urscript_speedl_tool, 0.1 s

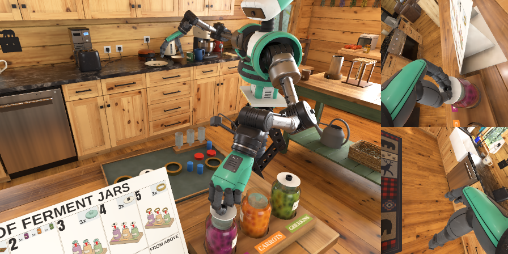R -99 275 1425, 0 100 0, -100 0 5, 96, tips 15 -12 123, 21 106 124, 4 106 125, -13 107 122, -28 104 102. L 85 440 446, 5 100 -2, 65 -1 76, 10, tips 15 -33 125, 24 -58 125, 6 -59 125, -10 -43 56, -22 -42 51. Base. Camera 1547, 0 46 89, 100 -1 0

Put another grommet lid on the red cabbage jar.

speedl(in_tool([0.000, 0.000, 0.000, 0.00, 0.00, 0.00]), a=5) # right
rq_move(0) # right
set_thumb([0.000, 0.000, 0.000]) # right
set_index([0.000, 0.000, 0.000]) # right
set_middle([0.000, 0.000, 0.000]) # right
set_ring([0.000, 0.000, 0.000]) # right
set_little([0.000, 0.000, 0.000]) # right
speedl(in_tool([0.006, 0.002, 0.036, 0.00, 0.00, 0.00]), a=5) # left
rq_move(255) # left
set_thumb([0.000, 0.000, 0.000]) # left
set_index([0.000, 0.000, 0.000]) # left
set_middle([0.000, 0.000, 0.000]) # left
set_ring([0.000, 0.000, 0.000]) # left
set_little([0.000, 0.000, 0.000]) # left
set_base([0.000, 0.000, 0.00])
